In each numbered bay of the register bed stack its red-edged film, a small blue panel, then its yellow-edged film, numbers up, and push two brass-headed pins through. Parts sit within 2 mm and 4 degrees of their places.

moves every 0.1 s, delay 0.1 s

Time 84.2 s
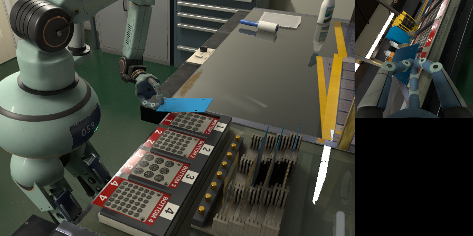C535 R489650479548510413489599505000t500493645i504502645m495504646e472558533

hold
R500500500501500501500
R501502500504502506500
R503505499508504511500
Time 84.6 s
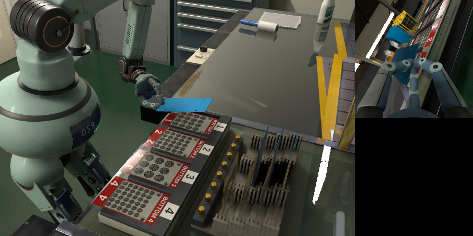C535 R489650479548512413487599506000t500493645i504502645m495504646e472556532

R505508498511506514500
R506511498511508512500
R505512498501506498500
R504512499491503483500
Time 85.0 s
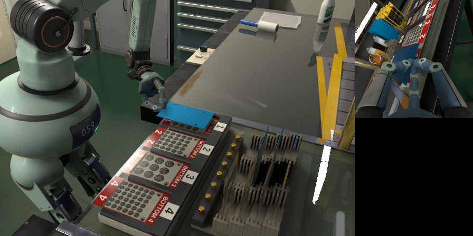C535 R491655477536528411476595520000t500493645i504502645m495504646e476552527

R502511500489502481500
R501507500492501486500
R501503499495500492500
R500501499
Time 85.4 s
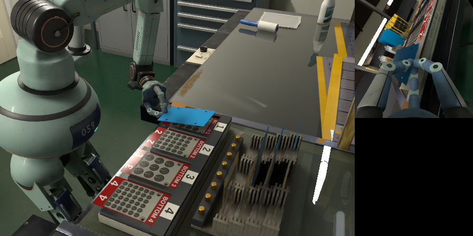C535 R492657478538509408496600509000t500493645i504502645m495504646e478566530

hold
Rt500521487i473485477m527484476
R500500500501500501500t500516491i479488484m521487483
R500500500503500501500t500506497i492496495m508495495
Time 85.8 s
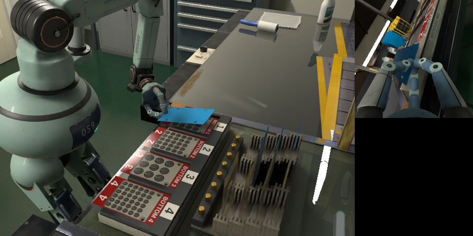C535 R492658477538508408497600508000t500493645i505502645m495504646e478567531

R500500500504500501500t500499500i501500500m499500500
R500501500503500502500t500497500i503501500m498501500
R500501500502500502500t500496499i504502499m496502499
Rt500488500i509506501m489505500
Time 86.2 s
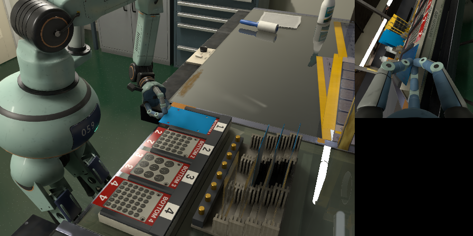C535 R492658477538513409494599512002t500490645i507503645m493506646e478564530

R499500501501500500500t500488501i509506501m487506500
R494500503500500499500t500493502i508505502m491504501
R489500505499500499500t500499501i505503501m496501501
R486500506498500499500
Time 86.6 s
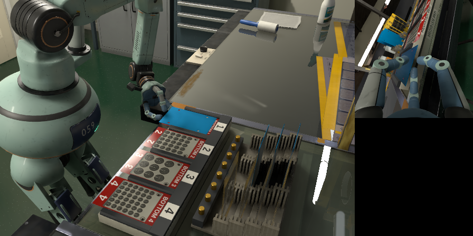C535 R490658478538514409495599513025t500479646i516509646m482511646e476564532

R487498505497500499500m501500500
R490494501496500499500m501500500
R496491497497500499500
R503492494
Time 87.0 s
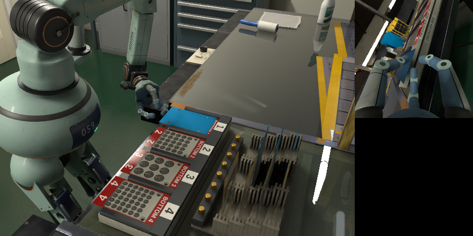C535 R486656480539509408496600508025t500480647i518510647m482511647e473565535

R509496492
R509499494
R506500496
R504500498
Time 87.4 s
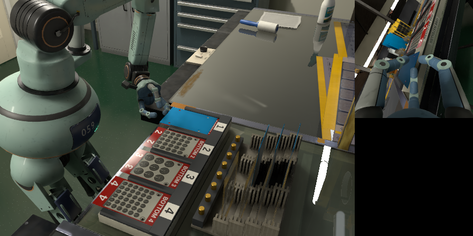C535 R489655477539509408496600508025t500480647i518510647m482510647e476564532

R505500498
hold
R502500499
hold
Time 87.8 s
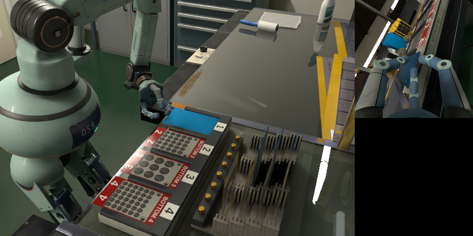C535 R490655476539509408497600508024t500480647i518510647m484510646e477564531

hold
R495496503502503499500m497501501
R490490505505506498500
R492481504510512497500m499500500
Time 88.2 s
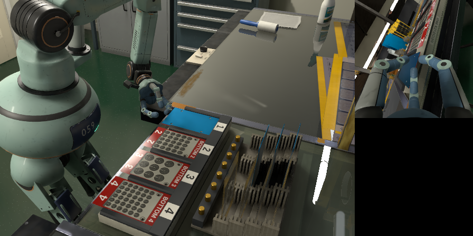C535 R488653477535511407498599511025t500480647i518510647m482511647e475560531

R499473500515518496500
R509469492519525495500
R518468483521531494500
R526470475522533493500
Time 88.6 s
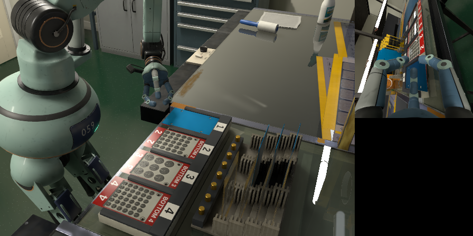C535 R490641474503536407515592536025t500480647i518510647m482510647e480535513

R529473470521532492500
R532474466520531491500
R534476464520530491500
R534478461520530490500
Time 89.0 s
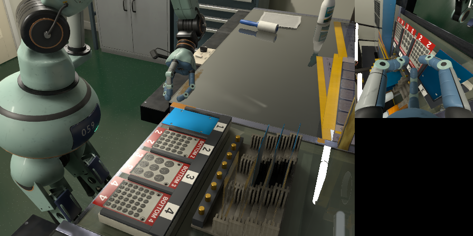C535 R504629458467567434550572548025t500480647i518510647m482510647e481517482

R533479460519528489500
R534480458518528488500
R533481456518527488500
R532482455519527486500
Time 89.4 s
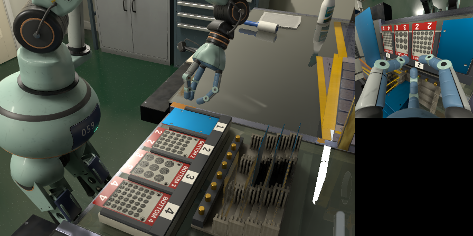C535 R516622443460586468577551539025t500480647i518510647m482510647e478510460

R531483456519526485500
R531484455518526485500
R530485455518526484500
R530486456519526483500
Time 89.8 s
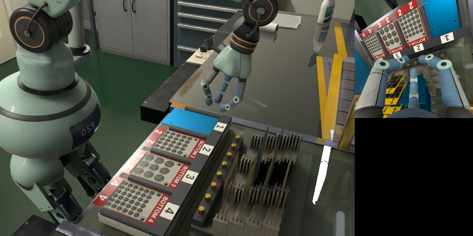C535 R532614422480597513598518510025t500480647i518510647m482510647e474510442

R528488457520525483500
R526492459520524483500
R524495462519523483500
R521499468519521484500
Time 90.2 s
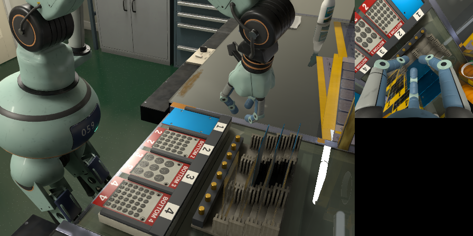C535 R542611407510592539598498481025t500480647i518510647m482510647e472515426

R517502475518519486500
R512505483516516489500
R508507489513513491500
R505507494510510493500
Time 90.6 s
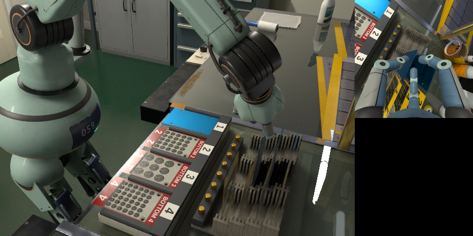C535 R549612399536576553589489456025t500480647i518510647m482510647e471521416

R503506497508507496500
hold
R500501500501501499500
hold
